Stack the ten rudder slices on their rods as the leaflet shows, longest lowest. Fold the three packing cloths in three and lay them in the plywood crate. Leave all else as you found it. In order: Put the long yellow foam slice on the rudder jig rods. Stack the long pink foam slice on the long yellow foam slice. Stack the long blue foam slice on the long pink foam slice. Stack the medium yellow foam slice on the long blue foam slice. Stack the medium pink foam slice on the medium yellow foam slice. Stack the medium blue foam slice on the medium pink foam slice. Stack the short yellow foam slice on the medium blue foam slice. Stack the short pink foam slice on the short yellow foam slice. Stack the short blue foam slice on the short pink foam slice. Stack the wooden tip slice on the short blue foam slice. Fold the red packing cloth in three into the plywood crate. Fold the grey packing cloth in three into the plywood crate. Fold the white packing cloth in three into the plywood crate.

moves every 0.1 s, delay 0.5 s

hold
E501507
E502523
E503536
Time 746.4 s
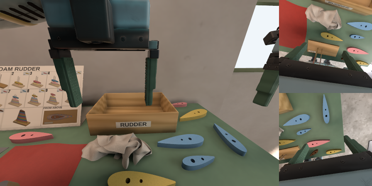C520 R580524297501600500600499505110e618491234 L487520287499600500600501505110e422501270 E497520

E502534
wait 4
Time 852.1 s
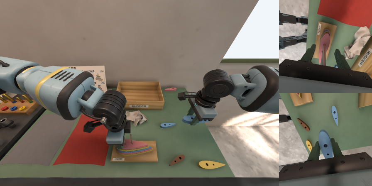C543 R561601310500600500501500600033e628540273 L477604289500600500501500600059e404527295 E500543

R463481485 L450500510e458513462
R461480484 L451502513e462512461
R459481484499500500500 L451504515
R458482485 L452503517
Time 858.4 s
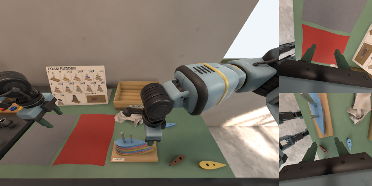C543 R515602293499600500501500600055e593532298 L399603309500600500501500600059e356541245 E500543

R546517503500500500500e541511466
R545517503e536511465
R545519501e533512464
R545520498e530511462 Le500497501
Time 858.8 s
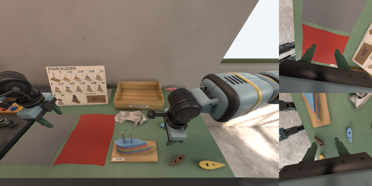C543 R535609294500600500501500600055e612537288 L399603309500600500501500600059e356541245 E500543

R542522491
R538523484
R532526475
R526525470 L500500500
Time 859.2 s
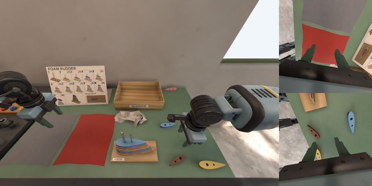C543 R555617295500600500500500600055e628542273 L399603309500600500501500600059e356541245 E500543

R520524468
R516521470500500500500
R511515478
R507510486
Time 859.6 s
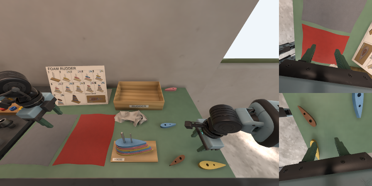C543 R573627290500600500500500600055e639548255 L399603309500600500501500600059e356540245 E500543

R503505493500500500500
hold
hold
hold
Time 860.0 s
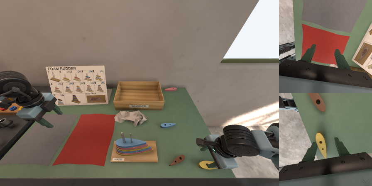C543 R581637277500600500500500600055e643552242 L399603309500600500501500600059e356540245 E500543

R501504500
R501509500
R500516500500501500500
R500519500
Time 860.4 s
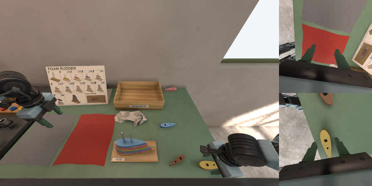C543 R582638274500600500500500600055e644552240 L399603309500600500501500600059e357540245 E500543

R500516500e498508504
R500510500e499507501
R500505499
hold
hold
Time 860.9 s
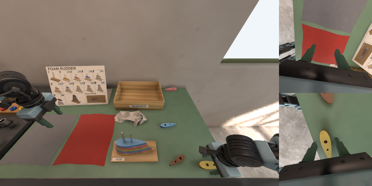C543 R582643274500600500501500600055e643554243 L399603309500600500501500600059e357540245 E500543

hold
R500500500500500500475
hold
hold
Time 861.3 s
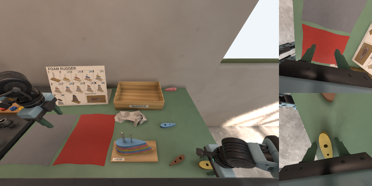C543 R582648274500600500501500600055e642556243 L399603309500600500501500600059e357540245 E500543

hold
hold
R500500501500500500497
hold
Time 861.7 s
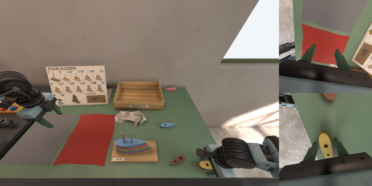C543 R583647274500600500501500600036e642556243 L399603309500600500501500600059e357540245 E500543

hold
hold
hold
hold
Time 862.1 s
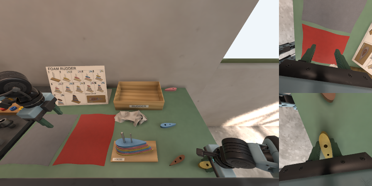C543 R582647274500600500501500600029e642556243 L399603309500600500501500600059e357540245 E500543

R500492500
R499483501
R494474508
R487469517
R481468526
R476470531
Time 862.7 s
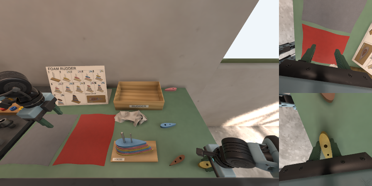C543 R583647274500600500501500600028e643555243 L399603309500600500501500600059e357540245 E500543

R473470531
R471469528e482487540
R468468523e480484539
R466467517
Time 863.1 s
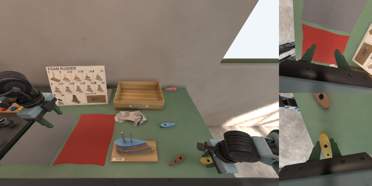C543 R579635280500600500501500600028e641553247 L399603309500600500501500600059e357540245 E500543

R463466510
R462467505
R461467501
R461467500e468480530
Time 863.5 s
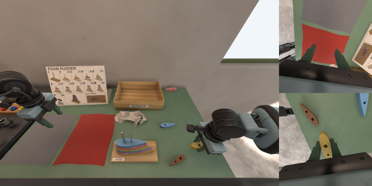C543 R567622292500600500501500600028e634548264 L399603309500600500501500600059e357540245 E500543

R462467499500500499500e467477528
R461468499e466476525
R460469499
R458471499
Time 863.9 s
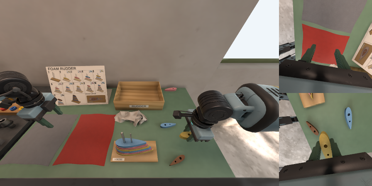C543 R550607296500600500501500600028e623541278 L399603309500600500501500600059e357540245 E500543

R455477497
R453483497
R451490495e450487516
R449496494
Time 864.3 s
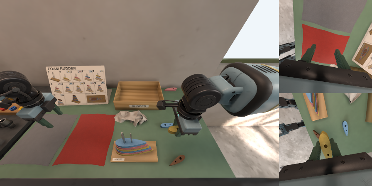C543 R533593296500600500501500600028e608531290 L399603309500600500501500600059e357540245 E500543

R449499494
R450501494
R454502494
R460503494e459498501
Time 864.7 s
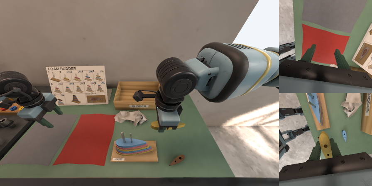C543 R514584294500600500501500600028e587525298 L399603309500600500501500600059e357540245 E500543

R474506496
R487508499
R496507500
hold
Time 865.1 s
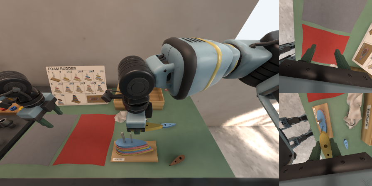C543 R492584291501600500501500600028e565524302 L399603309500600500501500600059e357540245 E500543

hold
hold
R500501500
R500502500
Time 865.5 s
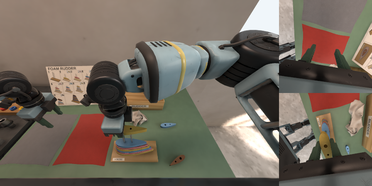C543 R482586290500600500501500600028e558525302 L399603309500600500501500600059e357540245 E500543

R500504500
R500505500
R500506500
R500506500
R500507500
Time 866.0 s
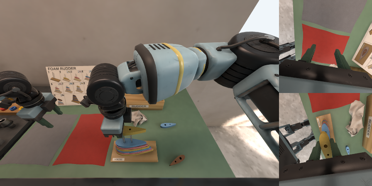C543 R482587290500600500501500600028e558525302 L399603309500600500501500600059e357540245 E500543

R500507500
R500508500
R500508500
R500510500
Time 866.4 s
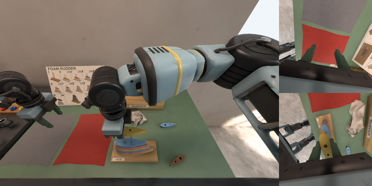C543 R482589290500600500501500600028e558526302 L399603309500600500501500600059e357540245 E500543

R500511500
R500513500
R500515500
R500518500
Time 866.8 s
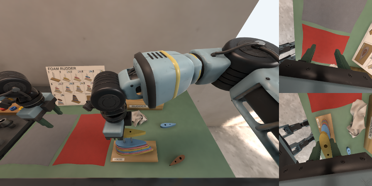C543 R482592290500600500501500600028e557528303 L399603309500600500501500600059e357540245 E500543

R500520500
R500518500
R500515500e499505501
R501512500
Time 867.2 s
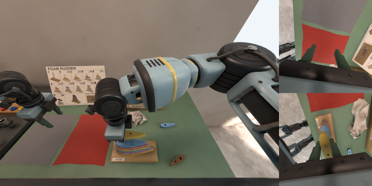C543 R482597290500600500501500600028e557531303 L399603309500600500501500600059e357540245 E500543

R500509500
R500505500
hold
hold
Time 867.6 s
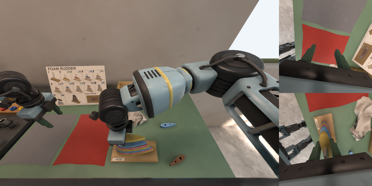C543 R482605290500600500501500600028e556535304 L399603309500600500501500600059e357540245 E500543

hold
R500500500500500500523
hold
hold
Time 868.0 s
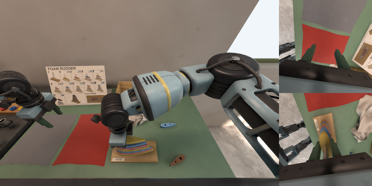C543 R482608290500600500501500600028e556536304 L399603309500600500501500600059e357540245 E500543

hold
hold
hold
hold
hold
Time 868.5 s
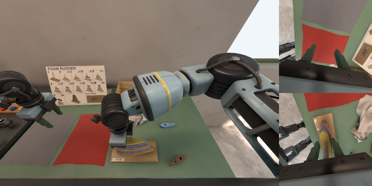C543 R482608290500600500501500600051e556536304 L399603309500600500501500600059e357540245 E500543

R506494500
R513487501
R525481502
R536480502
R545486504500501500500e546488494
R550494506500503500500
R550498509500508500500
